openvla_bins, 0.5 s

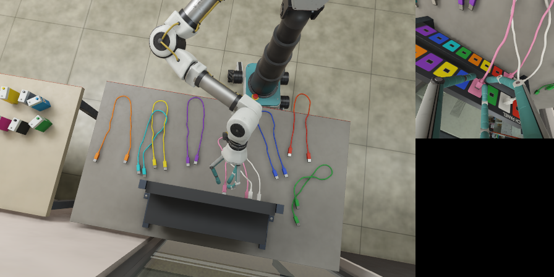R 73 167 1028, -11 72 68, 99 17 -2, 22, tips 0 -31 199, 9 5 199, -10 6 199. Base. Camera 1218, 0 -20 -98

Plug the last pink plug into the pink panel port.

128 128 128 128 128 128 0 128 146 128 121 124 126 138 122 125 128 128 128
